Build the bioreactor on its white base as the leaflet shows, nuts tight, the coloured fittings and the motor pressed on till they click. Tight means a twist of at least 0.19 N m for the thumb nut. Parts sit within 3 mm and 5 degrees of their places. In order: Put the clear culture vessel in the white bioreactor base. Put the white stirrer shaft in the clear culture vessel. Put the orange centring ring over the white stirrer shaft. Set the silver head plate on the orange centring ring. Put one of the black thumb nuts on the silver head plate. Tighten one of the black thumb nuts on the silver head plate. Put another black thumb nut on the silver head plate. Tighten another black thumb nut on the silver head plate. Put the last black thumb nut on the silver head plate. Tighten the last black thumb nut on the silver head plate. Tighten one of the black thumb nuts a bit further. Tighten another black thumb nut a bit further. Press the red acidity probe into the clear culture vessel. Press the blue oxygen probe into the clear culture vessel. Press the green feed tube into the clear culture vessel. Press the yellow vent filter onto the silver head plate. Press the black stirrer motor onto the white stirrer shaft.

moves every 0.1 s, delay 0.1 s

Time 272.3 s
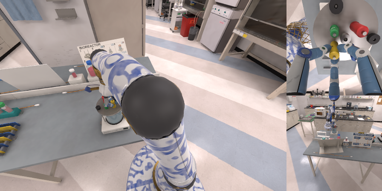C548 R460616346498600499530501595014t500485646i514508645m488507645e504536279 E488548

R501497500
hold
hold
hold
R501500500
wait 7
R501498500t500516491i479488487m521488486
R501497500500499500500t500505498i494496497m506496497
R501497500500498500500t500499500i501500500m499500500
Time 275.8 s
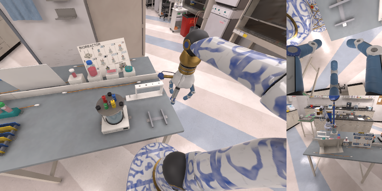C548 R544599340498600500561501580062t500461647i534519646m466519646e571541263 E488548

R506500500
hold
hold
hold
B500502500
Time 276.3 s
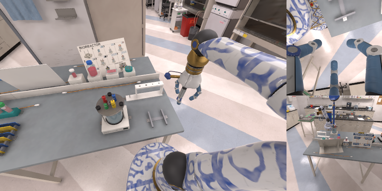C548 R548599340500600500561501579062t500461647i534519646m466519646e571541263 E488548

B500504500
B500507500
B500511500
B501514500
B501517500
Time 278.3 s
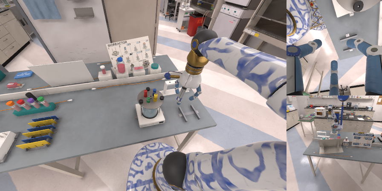C548 R548599340500600500561501579062t500461647i534519646m466519646e574541263 E488548

B501554501
B501555501
B501556501
B502557501
B502558500
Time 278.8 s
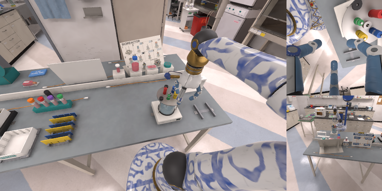C548 R548599340500600500561501579062t500461647i534519646m466519646e574541263 E488548

B501559500
B501559501
B501559501
B502559501
B502559501
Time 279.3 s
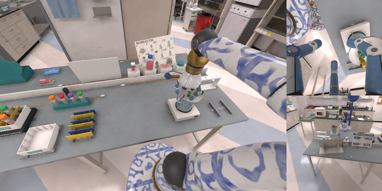C548 R548599340500600500561501579062t500461647i534519646m466519646e571541263 E488548

B501559501
B501559501
B501558501
B501557501
B502557501
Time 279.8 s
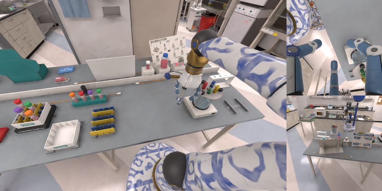C548 R548599340500600500561501579062t500461647i534519646m466519646e574541263 E488548

B502555501
B501554500
B501553500
B501551501
B501549501
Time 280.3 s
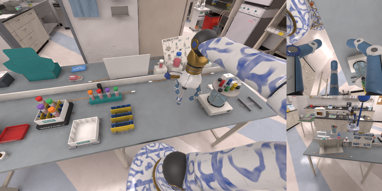C548 R548599340500600500561500579062t500461647i534519646m466519646e572541263 E488548

B501548501
B501546501
B501544500
B501541500
B501539501
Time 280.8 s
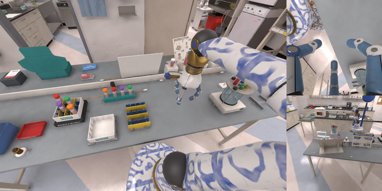C548 R548599340500600500561501579062t500461647i534519646m466519646e571541263 E488548

B501537501
B501535500
B501532500
B501529501
B501526501
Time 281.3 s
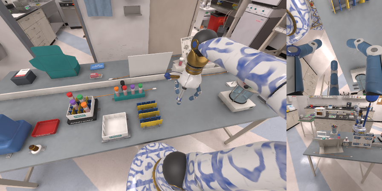C548 R548599340500600500561500579062t500461647i534519646m466519646e571541263 E488548

B500523500
B500521500
B500518500
B501514500
B501511500
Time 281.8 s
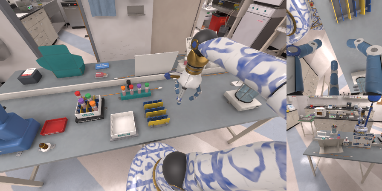C548 R548599340500600500561500579062t500461647i534519646m466519646e572541263 E488548

B500508500
B500505500
hold
hold
hold
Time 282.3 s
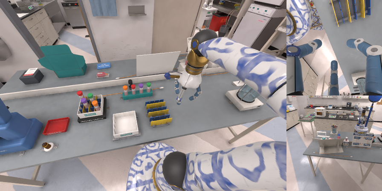C548 R548599340500600500561501579062t500461647i534519646m466519646e571541263 E488548

hold
hold
hold
Re486493496
Re472487492
Re467487492
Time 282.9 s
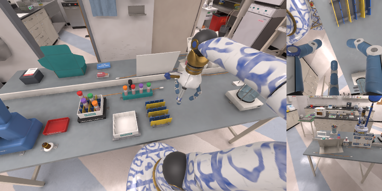C548 R548599340500600500561501579062t500461647i534519646m466519646e565538261 E488548

Re468489494
Re470490496
Re473492498
Re475494499
Re477495500
